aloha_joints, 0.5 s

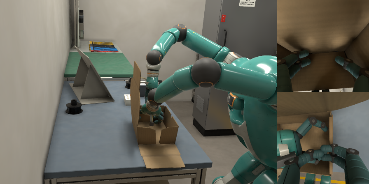R joints 140 62 -110 104 -65 60 -34, 517 -104 86, 4 16 -99, 6 -98 -16, 0, tips 0 -6 128, 12 3 129, -12 2 128. L joints 132 41 -117 93 -26 17 25, 528 -103 26, 5 -69 -72, 99 -4 10, 63, tips 0 39 137, 12 -43 140, -12 -38 138. Torso joints 370. Base. Camera 696 1137 566, -9 -95 -31, -100 8 5
[2.297, 0.724, -2.038, 1.628, -0.448, 0.304, 0.434, 0.50, 0.000, 0.039, 0.137, 0.012, -0.043, 0.140, -0.012, -0.038, 0.138, 2.443, 1.085, -1.926, 1.810, -1.128, 1.048, -0.586, 0.00, 0.000, -0.006, 0.128, 0.012, 0.003, 0.129, -0.012, 0.002, 0.128, 0.370, 0.000, 0.000, 0.000]

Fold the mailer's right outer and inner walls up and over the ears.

[2.290, 0.716, -2.040, 1.628, -0.450, 0.296, 0.433, 0.52, 0.000, 0.039, 0.137, 0.012, -0.047, 0.140, -0.012, -0.038, 0.138, 2.441, 1.099, -1.918, 1.805, -1.115, 1.057, -0.605, 0.03, 0.000, -0.010, 0.130, 0.012, 0.010, 0.131, -0.012, 0.011, 0.131, 0.371, 0.000, 0.000, 0.000]
